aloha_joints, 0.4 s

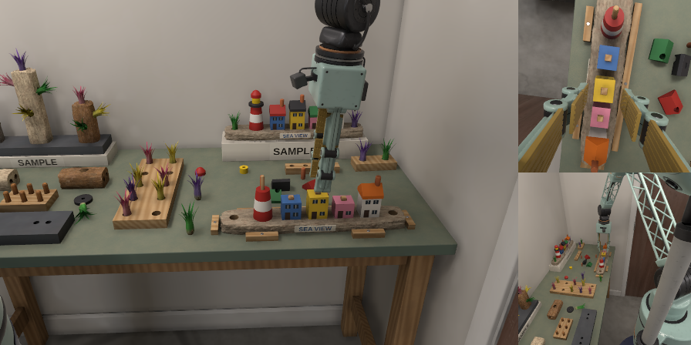R joints 13 40 108 4 36 -149, 734 -149 129, -5 5 -100, 73 68 0, 54. Torso joints 144. Base. Camera 55 -567 544, 67 58 -46, 66 -76 -1
[0.227, 0.699, 1.882, 0.068, 0.623, -2.606, 0.31, 0.144, 0.000, 0.000, 0.000]

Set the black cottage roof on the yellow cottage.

[0.227, 0.722, 1.890, 0.073, 0.592, -2.611, 0.31, 0.144, 0.000, 0.000, 0.000]
